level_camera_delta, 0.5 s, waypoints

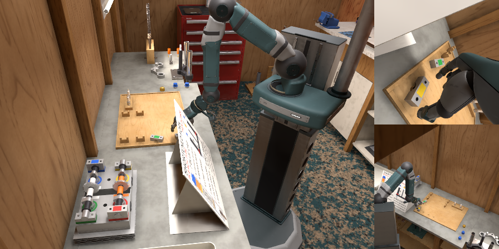R -12 785 1069, -11 93 34, -95 0 -30, 47, tips 15 4 124, 15 89 125, 6 43 74. Base. Camera 846, 1 58 81, 100 -2 0

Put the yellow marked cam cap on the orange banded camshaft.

R501532496505493501493t500504500i500494500m500500500 B500500500
